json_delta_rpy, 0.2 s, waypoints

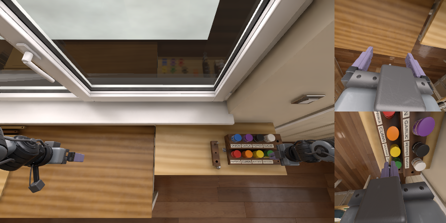R 277 -553 183, 0 0 -100, 100 0 0, 6. L 254 388 386, 0 0 -100, 0 -100 0, 94. Base. Head 0 69. Camera 216 0 986, 36 0 -93, 0 -100 0

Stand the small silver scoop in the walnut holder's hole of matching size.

{"right": {"position": {"x": -7.9, "y": -61.0, "z": -3.0}, "rotation": {"roll": -0.2, "pitch": -0.1, "yaw": -0.1}, "grip": 0.00}, "left": {"position": {"x": 0.0, "y": 0.1, "z": 0.0}}, "base": {"forward": -0.1, "left": 0.1, "turn_left": 0.0}}
